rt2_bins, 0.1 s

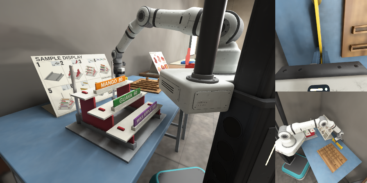R 616 417 834, 0 0 -100, -57 -82 0, 6. Base. Camera -419 397 1100, 94 -13 -32, -14 -99 1

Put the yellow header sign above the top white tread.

0 128 128 134 128 128 128 255 128 128 128
